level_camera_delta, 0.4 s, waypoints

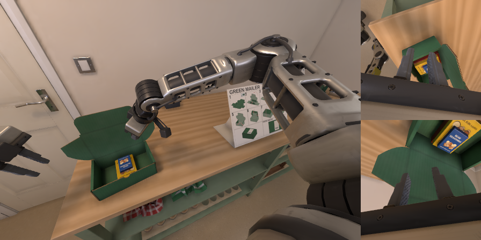R -156 297 340, -40 85 35, -36 20 -91, 39. L -402 304 199, 17 96 24, 8 -25 96, 25. Base. Head -29 35. Camera 484, 0 58 81, 100 0 0

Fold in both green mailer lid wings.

R532464553489448482495 L486489540487454473503 B500500500
